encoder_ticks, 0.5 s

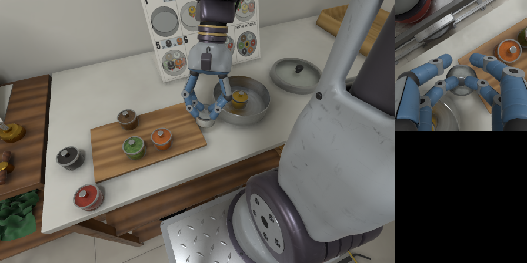R joints 3 6 132 12 66 -71, 577 34 130, -38 22 -90, 50 86 0, 23, tips 18 -19 147, 18 20 146, -18 12 144, -18 -12 144. Torso joints 332. Camera 303 164 472, 53 -21 -82, -37 -93 0
2086,2119,3550,2189,2796,1243,23,18,-19,147,18,20,146,-18,12,144,-18,-12,144,332

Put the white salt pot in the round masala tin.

2231,2223,3389,2118,2872,1148,23,18,-20,147,18,20,146,-18,-4,137,-18,5,136,332
